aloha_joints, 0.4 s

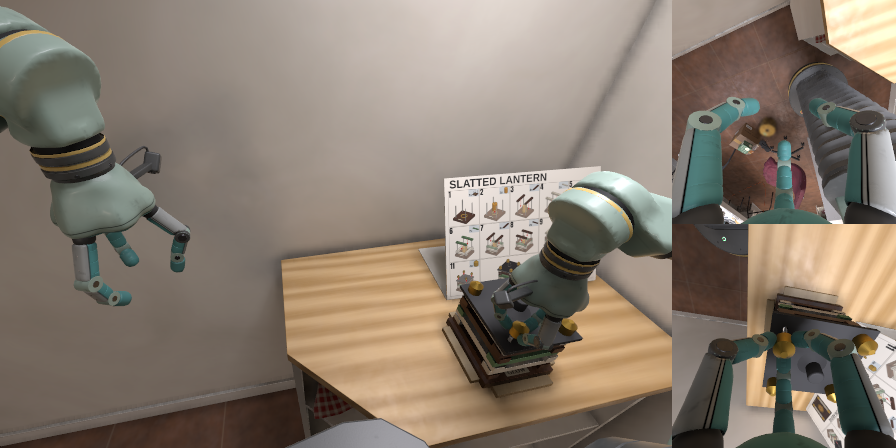R joints 115 97 -107 139 -127 121 -149, 257 -422 168, 0 0 -100, 86 -50 0, 19, tips 0 -18 146, 16 9 146, -15 8 146. L joints 113 29 -90 102 -108 118 -55, 451 108 316, 0 0 -100, 0 -100 0, 63, tips 0 40 147, 35 -20 147, -35 -20 147. Torso joints 376. Base. Camera 105 -33 604, 74 -29 -61, -36 -93 0
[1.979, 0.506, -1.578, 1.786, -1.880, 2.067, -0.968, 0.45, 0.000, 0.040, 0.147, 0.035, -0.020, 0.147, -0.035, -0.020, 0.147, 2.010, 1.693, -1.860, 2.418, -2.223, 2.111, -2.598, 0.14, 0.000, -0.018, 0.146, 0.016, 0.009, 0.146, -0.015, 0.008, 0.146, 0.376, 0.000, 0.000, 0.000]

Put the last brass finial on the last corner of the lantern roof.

[1.979, 0.506, -1.578, 1.787, -1.879, 2.067, -0.967, 0.45, 0.000, 0.041, 0.147, 0.035, -0.020, 0.147, -0.035, -0.020, 0.147, 1.999, 1.677, -1.878, 2.435, -2.214, 2.072, -2.546, 0.03, 0.000, -0.012, 0.143, 0.008, 0.004, 0.142, -0.007, 0.004, 0.143, 0.376, 0.000, 0.000, 0.000]
